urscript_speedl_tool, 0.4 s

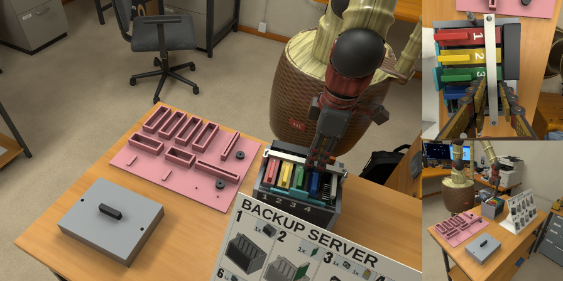R 251 556 471, 0 100 -1, 32 0 95, 24. Camera 737, 1 72 69, 100 -2 0

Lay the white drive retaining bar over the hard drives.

speedl(in_tool([0.005, -0.005, -0.063, 0.00, 0.00, 0.00]), a=5)
rq_move(197)
